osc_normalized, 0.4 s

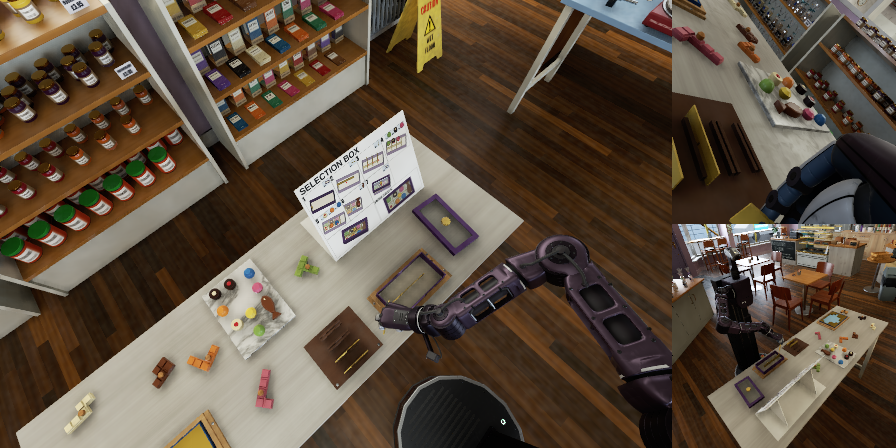R 506 -43 93, 15 9 -98, 85 50 18, 0, tips 13 34 104, 21 42 105, 4 42 105, -8 35 47, -18 35 43. Base. Camera 472 106 1008, 34 -27 -90, -72 -69 -6

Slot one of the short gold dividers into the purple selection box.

[-0.006, -0.281, -0.045, -0.001, 0.005, 0.449, 1.00, 0.000, 0.000, 0.000, 0.000, 0.000, 0.000, 0.000, 0.000, 0.000, 0.000, 0.000, 0.000, 0.000, 0.000, 0.000, 0.000, 0.000, 0.000]
